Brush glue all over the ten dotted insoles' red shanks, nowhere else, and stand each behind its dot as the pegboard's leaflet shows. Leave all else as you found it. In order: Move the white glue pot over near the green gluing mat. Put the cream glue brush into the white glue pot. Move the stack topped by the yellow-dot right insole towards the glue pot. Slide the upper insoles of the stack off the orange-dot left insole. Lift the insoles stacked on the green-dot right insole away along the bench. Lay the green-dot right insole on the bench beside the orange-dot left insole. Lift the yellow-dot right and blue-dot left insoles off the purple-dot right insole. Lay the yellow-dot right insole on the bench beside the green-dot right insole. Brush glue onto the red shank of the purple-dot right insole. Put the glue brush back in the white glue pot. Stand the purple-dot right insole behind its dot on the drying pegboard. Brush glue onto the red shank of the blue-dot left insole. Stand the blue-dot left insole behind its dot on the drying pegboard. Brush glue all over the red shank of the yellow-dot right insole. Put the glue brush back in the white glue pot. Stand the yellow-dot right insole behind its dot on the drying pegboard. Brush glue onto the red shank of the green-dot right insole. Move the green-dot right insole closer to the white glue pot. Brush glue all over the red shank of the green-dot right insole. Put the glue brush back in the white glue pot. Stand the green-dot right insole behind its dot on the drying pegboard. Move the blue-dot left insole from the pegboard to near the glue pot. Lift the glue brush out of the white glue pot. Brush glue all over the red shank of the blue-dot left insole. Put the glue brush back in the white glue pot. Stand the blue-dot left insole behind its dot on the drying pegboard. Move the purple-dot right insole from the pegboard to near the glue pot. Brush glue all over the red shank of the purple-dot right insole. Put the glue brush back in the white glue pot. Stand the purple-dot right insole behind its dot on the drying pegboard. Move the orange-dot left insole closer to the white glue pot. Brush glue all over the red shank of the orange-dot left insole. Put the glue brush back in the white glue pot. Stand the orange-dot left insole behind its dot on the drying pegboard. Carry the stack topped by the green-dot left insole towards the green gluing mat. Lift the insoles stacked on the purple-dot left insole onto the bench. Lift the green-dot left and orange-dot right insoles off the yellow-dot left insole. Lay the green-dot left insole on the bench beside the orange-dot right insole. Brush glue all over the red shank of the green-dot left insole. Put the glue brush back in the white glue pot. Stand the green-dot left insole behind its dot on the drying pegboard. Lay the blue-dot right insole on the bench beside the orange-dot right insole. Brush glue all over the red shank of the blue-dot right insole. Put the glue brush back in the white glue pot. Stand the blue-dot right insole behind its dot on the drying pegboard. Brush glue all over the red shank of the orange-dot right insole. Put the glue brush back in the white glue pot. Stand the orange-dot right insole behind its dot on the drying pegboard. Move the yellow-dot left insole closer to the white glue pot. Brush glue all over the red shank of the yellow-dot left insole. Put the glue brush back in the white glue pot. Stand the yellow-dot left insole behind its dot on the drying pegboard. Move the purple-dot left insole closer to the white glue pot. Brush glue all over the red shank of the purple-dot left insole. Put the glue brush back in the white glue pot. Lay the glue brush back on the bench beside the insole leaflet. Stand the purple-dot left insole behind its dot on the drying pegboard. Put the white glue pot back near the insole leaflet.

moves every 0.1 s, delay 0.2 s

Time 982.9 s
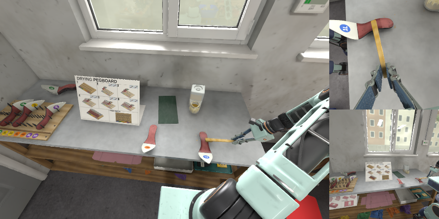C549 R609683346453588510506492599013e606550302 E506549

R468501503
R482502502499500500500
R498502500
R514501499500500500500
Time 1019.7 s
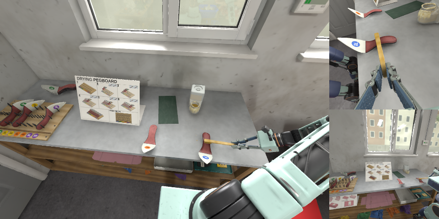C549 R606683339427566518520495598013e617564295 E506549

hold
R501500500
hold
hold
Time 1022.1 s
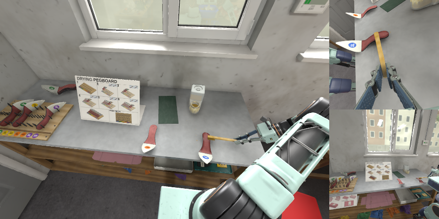C549 R613685348425566502519520596013e614579307 E506549

R500504520
R500504521
R500500508502500499500
R500493488503500499500
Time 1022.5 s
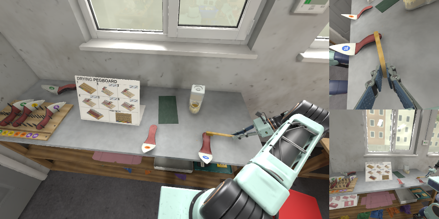C549 R613687357426567499519523595013e612587312 E506549

R501489471503501499500
R500491462502500500500
R500497471
R501502492499499500500
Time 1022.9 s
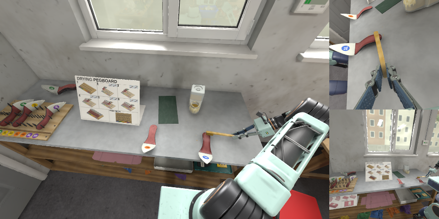C549 R613685354426568502520519596013e613580310 E506549

R501505509498499500500
R499505518497500500500
R499504520497500500500
R500504520498500499500
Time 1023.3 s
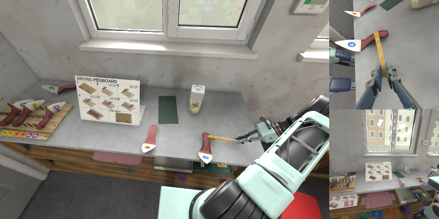C549 R613685348426568501519520596013e614578308 E506549

R500504520
R499504520501500499500
R500500508502500499500
R501492489503501499500
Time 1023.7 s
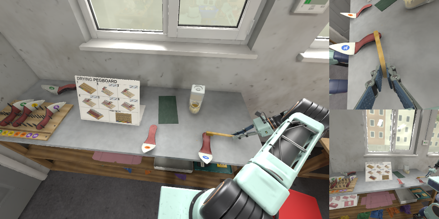C549 R613687357427568498519523595013e611585313 E506549

R501489471
R500492461502500500500
R499498472
R501502493499499500500
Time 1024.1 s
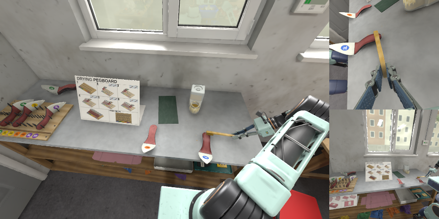C549 R613685356428569501520520596013e612578310 E506549

R501504510497499500500
R500505517497499500500
R500505519498500500500
R500504520498500500500
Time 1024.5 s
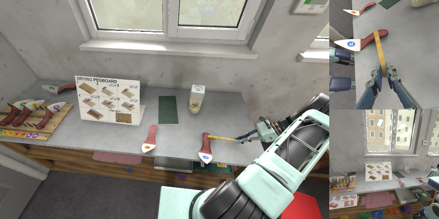C549 R613685347428569501520519596013e613576309 E506549

R499504520499500499500
R499505521
R500500508502501499500
R500492488503500499500
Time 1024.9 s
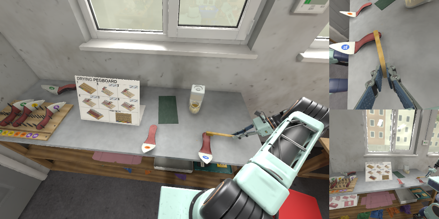C549 R612687357428569497519523595013e611584313 E506549

R501488471503500499500
R500491462502500500500
R500497472
R501502492499500500500
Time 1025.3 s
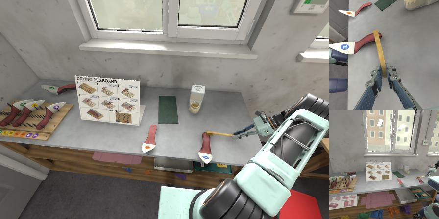C549 R613685354429571500520519596013e611577311 E506549

R500505509497499500500
R500505517497499500500
R500505520498500499500
R500504520498500499500
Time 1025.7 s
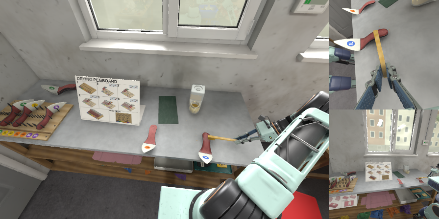C549 R613685348429571500520520596013e612575309 E506549

R499504520
R499505520501500499500
R500500508503501499500
R501492489503501499500
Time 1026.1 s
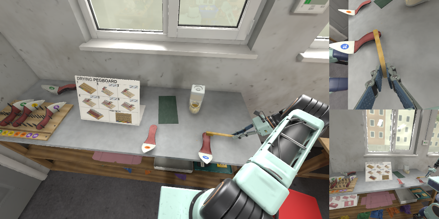C549 R613687357430571497519523595013e610582314 E506549

R501489471
R499491462502500500500
R499497472
R501502493499499500500
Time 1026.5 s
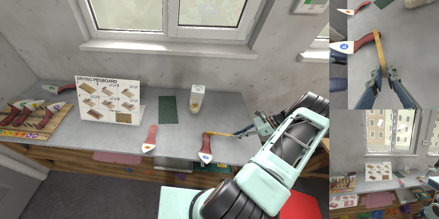C549 R613685354431572500520520596013e611576311 E506549

R501505509497499500500
R500505517497499500500
R500504520497500500500
R499504521498500500500
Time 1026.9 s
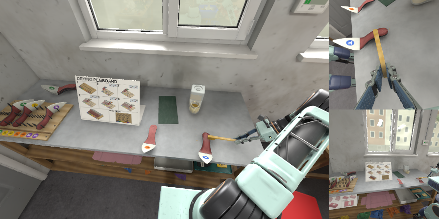C549 R613685348431572499520520596013e611573309 E506549

R499505520
R500505520501500499500
R498499508502500499500
R494489488503500499500
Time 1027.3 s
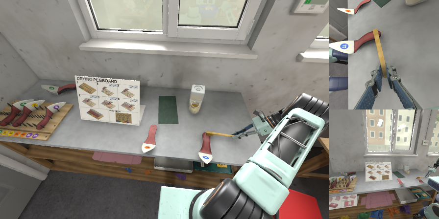C549 R612687357431572496519523595013e609581314 E506549

R491486471508501498500
R488490460514500497500
R486494456518500496500
R488495464515499497500
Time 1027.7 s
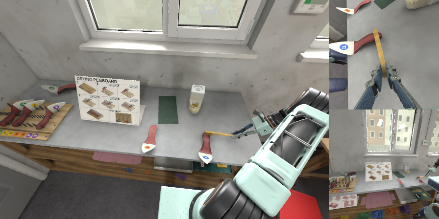C549 R610684353433574502520516597013e609571311 E506549

R494497481508499499500
hold
hold
hold
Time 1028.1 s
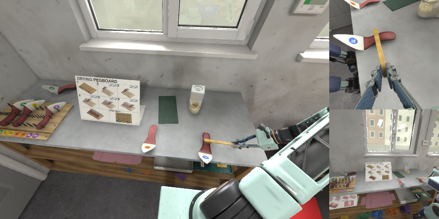C549 R606682340436575517521495598013e613556298 E506549

hold
hold
hold
hold
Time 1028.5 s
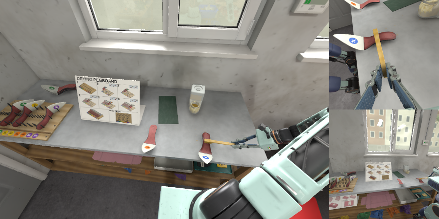C549 R606682339436575517520495598013e613556297 E506549

R507503516487500503500
R512506529476500505500
R507508525481499504500
R502506512493500501500
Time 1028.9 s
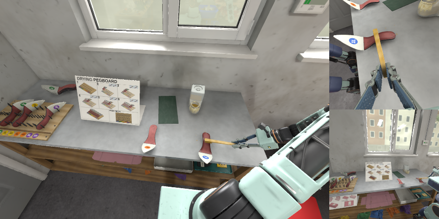C549 R607682342434574512521502598013e612559302 E506549

R502503510498501499500
R503504517498500499500
R504505520497500500500
R504504519498500500500
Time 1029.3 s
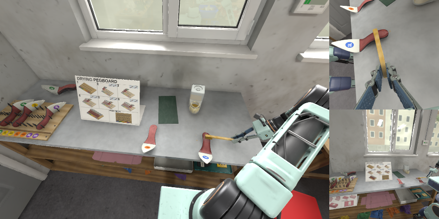C549 R609685350432573498520520596013e609571312 E506549

R504504519500500499500
R503504516502500499500
R500497500503500499500
R496490482
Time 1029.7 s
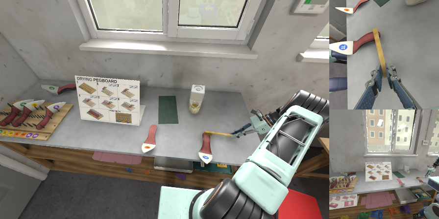C549 R611687358433574496519523595013e608579315 E506549

R494489469502501499500
R493494465
R496499480
R500503500499499500500
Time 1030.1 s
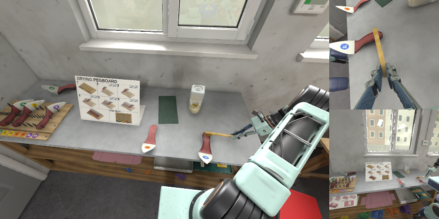C549 R610684353434575499520519596013e608570312 E506549

R503505513498499500500
R504505518497499500500
R504505519497500500500
R503504519498500499500
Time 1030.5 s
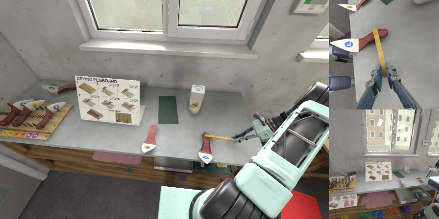C549 R609684349434575498520520596013e608570312 E506549

R504504519
R504504517502500499500
R500498501503501499500
R496490482503501499500
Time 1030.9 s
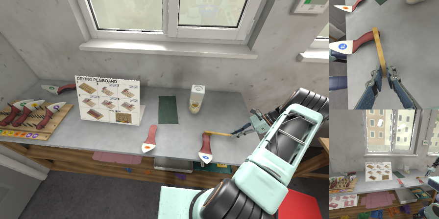C549 R611687358434575495519523595013e607578316 E506549

R493488468
R493493465501500500500
R496500481
R500504499499499500500
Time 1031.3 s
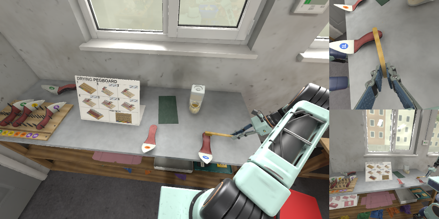C549 R610684353435576498520519596013e607569313 E506549

R503505513497499500500
R504504518497499500500
R504504519497500500500
R504505519498500499500
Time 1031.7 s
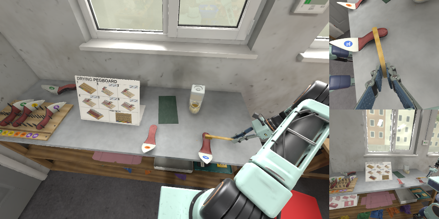C549 R609685350435576497520521596013e607568312 E506549

R504505519500500499500
R503503516502500499500
R500497500503501499500
R496490482503501499500
